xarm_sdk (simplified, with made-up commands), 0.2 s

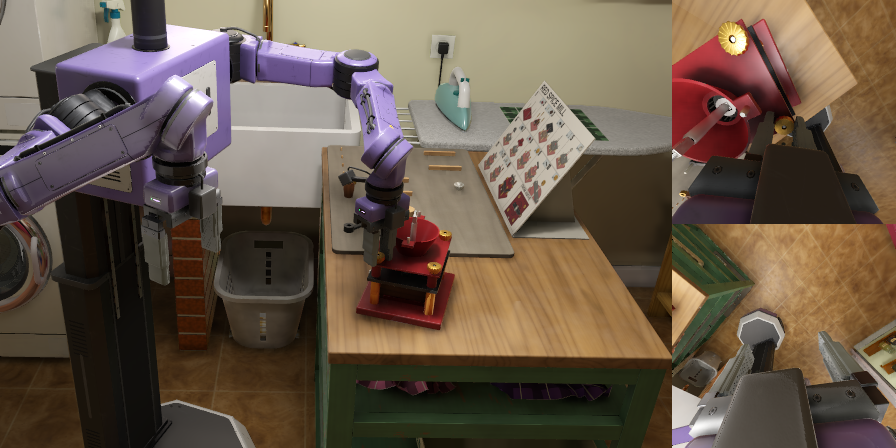R 351 -413 309, 0 0 -100, -21 -98 0, 94. L 515 1 125, 0 0 -100, -54 -84 0, 29. Base. Camera 822 -1182 851, -28 83 -48, 94 34 4
right.set_servo_cartesian([351.2, -412.9, 309.3, -180.0, -0.1, -11.9])
right.set_gripper_position(850)
left.set_servo_cartesian([515.3, 1.0, 125.2, 180.0, 0.2, -32.6])
left.set_gripper_position(260)
base.move(0.0, 0.0, 0.0)

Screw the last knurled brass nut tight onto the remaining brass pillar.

right.set_servo_cartesian([351.3, -413.6, 309.0, -180.0, -0.1, -11.9])
left.set_servo_cartesian([515.3, 0.1, 125.7, 180.0, 0.1, -32.6])
